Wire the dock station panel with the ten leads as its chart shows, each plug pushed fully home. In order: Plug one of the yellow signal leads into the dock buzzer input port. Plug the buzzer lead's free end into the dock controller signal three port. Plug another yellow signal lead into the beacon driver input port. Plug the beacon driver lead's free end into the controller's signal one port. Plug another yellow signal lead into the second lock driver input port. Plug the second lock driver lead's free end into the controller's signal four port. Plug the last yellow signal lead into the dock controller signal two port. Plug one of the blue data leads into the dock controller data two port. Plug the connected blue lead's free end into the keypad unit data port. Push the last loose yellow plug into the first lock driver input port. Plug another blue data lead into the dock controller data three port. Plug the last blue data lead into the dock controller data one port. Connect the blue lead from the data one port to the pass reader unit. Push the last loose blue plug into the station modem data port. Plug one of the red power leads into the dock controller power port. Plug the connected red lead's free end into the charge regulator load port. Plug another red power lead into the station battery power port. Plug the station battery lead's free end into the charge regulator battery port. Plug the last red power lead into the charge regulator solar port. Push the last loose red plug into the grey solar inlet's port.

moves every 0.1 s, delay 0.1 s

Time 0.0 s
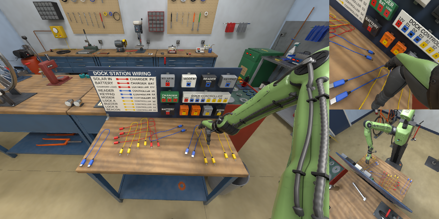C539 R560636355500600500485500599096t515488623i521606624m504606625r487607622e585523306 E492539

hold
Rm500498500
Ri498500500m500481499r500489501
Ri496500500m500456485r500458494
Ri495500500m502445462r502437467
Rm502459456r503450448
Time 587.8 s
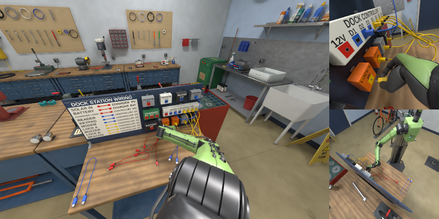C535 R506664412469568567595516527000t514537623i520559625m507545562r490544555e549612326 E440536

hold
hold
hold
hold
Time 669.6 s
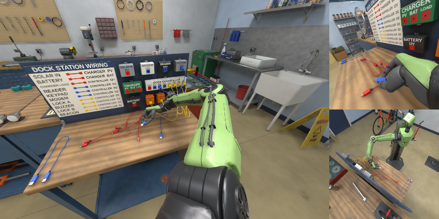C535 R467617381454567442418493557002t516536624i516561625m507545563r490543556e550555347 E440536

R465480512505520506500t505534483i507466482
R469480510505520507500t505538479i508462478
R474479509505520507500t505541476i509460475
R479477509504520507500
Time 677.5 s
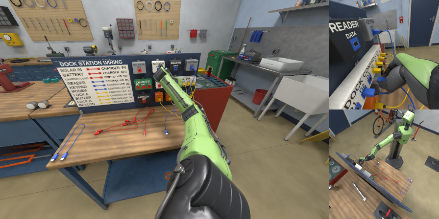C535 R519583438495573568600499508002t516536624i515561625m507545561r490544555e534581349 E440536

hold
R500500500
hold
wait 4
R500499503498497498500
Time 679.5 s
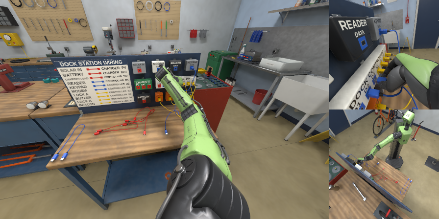C535 R519583442492575566599497516002t516536624i518561625m507545562r490544556e533580349 E440536

R499500501501500500500t504532485i505467483
R500501500501501502500t504527488i505472487
R500502500501503503500t505531485i506468484
R500502501502503503500t505534482i507465481
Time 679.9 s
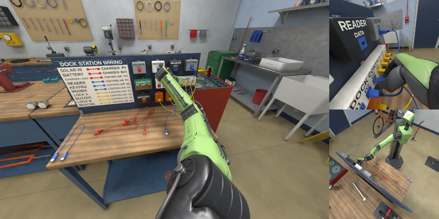C535 R518583442491574567599498515002t516536624i516560625m507545563r490544556e533580349 E440536

R500501502502502502500t505530486i506469485
R500501503502500501500t505534483i507466482
Rt506537480i508462478
Rt507539479i509461477
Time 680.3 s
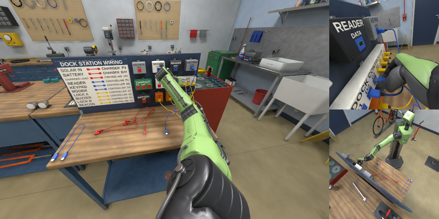C535 R518583443491572569599501512001t515536624i516561625m507545563r490544556e532580349 E440536

hold
Rt507538479
hold
hold
R500501504502500500500t507537480i509462478
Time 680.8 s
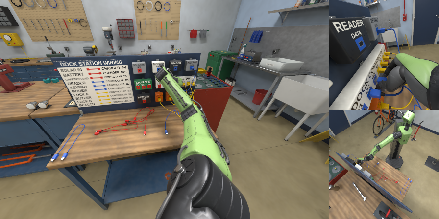C535 R518583443491572569599501512001t515537624i515561625m507545563r490544556e533580349 E440536

R501501505503499500500
R501501505503499499500t506536481i508463479
R500501504502499500500
R500502505
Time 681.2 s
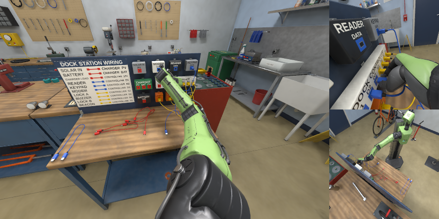C535 R518583444491569572599500513001t515537624i515561625m507545563r490544556e533581349 E440536

R499502506502499501500
R499502507t508535481
R499503507502499501500
R499503508
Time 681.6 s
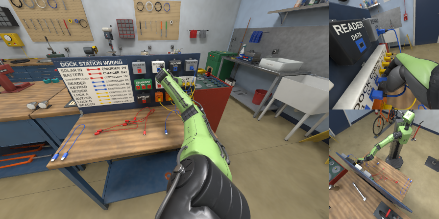C535 R518583445490568573599501513001t513537624i515561625m507545563r490544556e533581350 E440536

R499503509t507535481i508464480
R499503508501498500500
R499503508
hold
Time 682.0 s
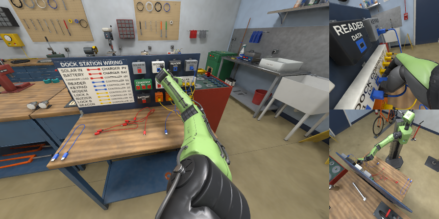C535 R518582446489567573599501514000t512538623i515562625m507545563r490544556e533581350 E440536

hold
R500504504500502502500
R500504501500504504500
R500503502501503503500
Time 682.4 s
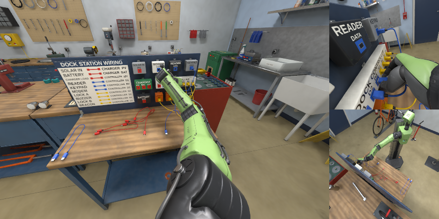C535 R518583445489567573599504511000t512538623i515562625m507545563r490544556e533581350 E440536

R499503504502502503500
R499503505
R498503506501499501500
R498503507502499501500
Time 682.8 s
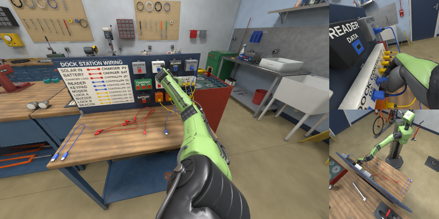C535 R518583445489565575599507508000t511538623i515562625m507545563r490544556e532581350 E440536

R498503508
R498503508501499501500
R498503507501498500500
hold
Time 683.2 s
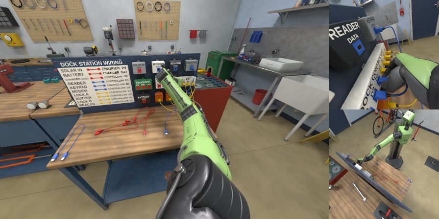C535 R518583446488564576599509509000t510538623i515562625m507545563r490544556e532581350 E440536

hold
R500503503498499499500t508526488i506471487
R501502500496499497500t503509497i502489497
R501502499t499500500i500501500
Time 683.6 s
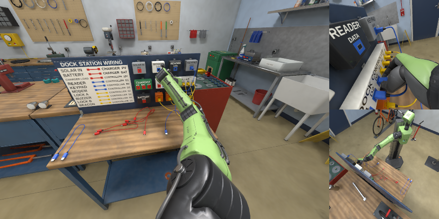C535 R518583446488566575599507510000t511538623i515562625m507545563r490544556e532581350 E440536

R501501499499500499500t499499500i500502500
R501500499t499498500i500503500
R500498498500500499500t499497499i500504499
R500490491500501498500t502492500i500505500m500499505r500498504
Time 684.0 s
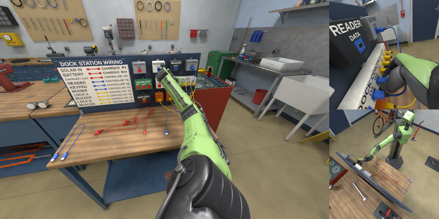C535 R518583445489567573599505510005t511535623i515565626m507545563r490544556e532581349 E440536

R497481482500501496500t503492501i500502500m500498507r500499505
R483478472502496492500i500499500m500498507r500499505
R466481466504489489500t502498501m499500506r500499505
R454495470506482488500r500499504
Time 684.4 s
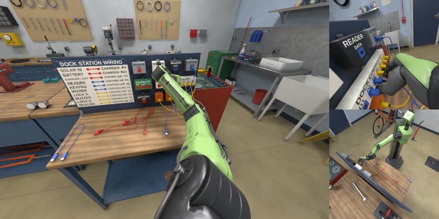C535 R513575435492566575599496514013t513527624i515568625m507542570r490542561e535580349 E440536

R449509476507478489500t501498500i499501500m500501503r500498504
R448519479506476491500t501498500
R450523478505475492500i500501500
R452527475505475494500m500500501
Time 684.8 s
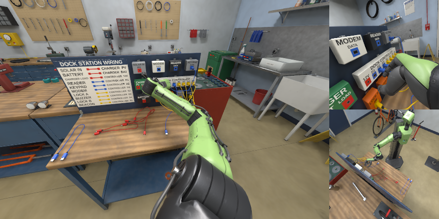C535 R492579424477561576588479543016t515525624i515568625m507543573r490540565e540585346 E440536

R456528474504476495500
R467524480503480497500
R478518488503485499500
R488510494501491500500
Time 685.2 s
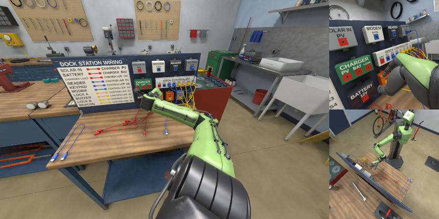C535 R476590415458558570568470566016t515525624i515568625m507543574r490540566e547588343 E440536

R495504498500497500500
hold
hold
hold
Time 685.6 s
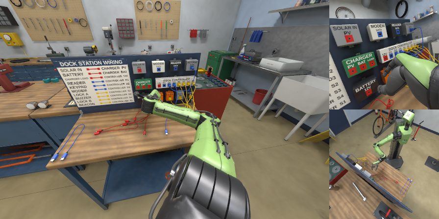C535 R474591414455558568565469569016t515525624i515568625m507543574r490540566e549587342 E440536

hold
B501500503
B506500512
B512500526
R496501500 B518501539
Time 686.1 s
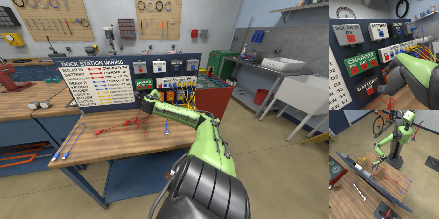C535 R473591414454557568565469570016t515525624i515568625m507543574r490540566e547587342 E440536

B523501550
B527501557
B530502564
R499499499 B532502571
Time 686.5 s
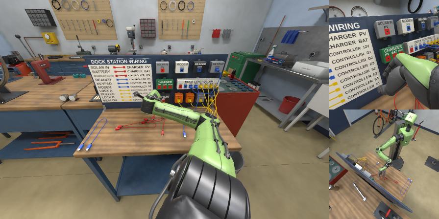C535 R473592413454558568565470570016t515525624i515568625m507543574r490540566e548588342 E440536

B533502572
B533502571
B531502568
B528502562
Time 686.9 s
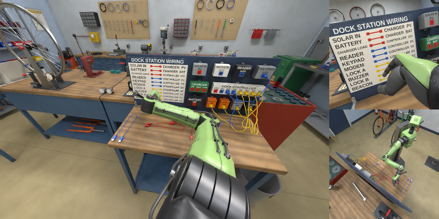C535 R473591413454558568565470570016t515525624i515568625m507543574r490540566e548588342 E440536

B524501554
B519501543
R501499500 B514501532
R502499500 B508500520
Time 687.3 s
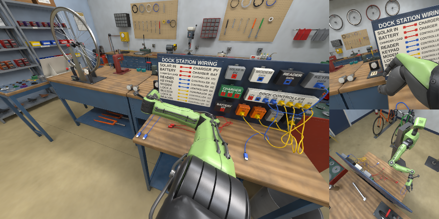C535 R473591413455558568565470570016t515525624i515568625m507543574r490540566e549588342 E440536

hold
R503500499
hold
hold
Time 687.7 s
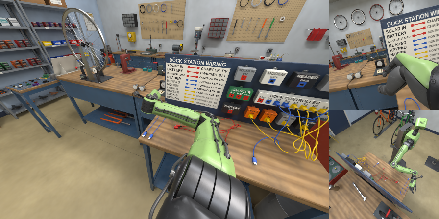C535 R474591414455558568565469569016t515525624i515568625m507543574r490540566e548587342 E440536

R498500500
hold
hold
R497504502501496499500
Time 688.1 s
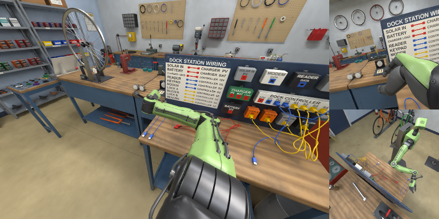C535 R474591414455558568565469570016t515525624i515568625m507543574r490540566e548587342 E440536

R492509506502491497500
R489515508503485496500
R486520507503481496500
R485522504501479496500
